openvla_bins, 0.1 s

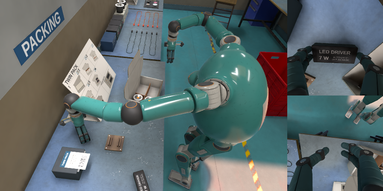R 176 -253 1330, -4 72 69, 9 69 -71, 30, tips 0 -24 146, 12 23 147, -12 23 146. L -332 190 1019, -6 70 71, -49 -64 59, 114, tips 0 65 146, 12 -66 147, -12 -67 147. Base. Camera 901, 5 -71 -70

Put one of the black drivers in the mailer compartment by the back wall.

128 128 128 128 128 128 60 128 128 128 128 128 128 128 128 128 128 128 128 128 128 128 193 128 122 128 128 132 128 128 131 128 128 128 128
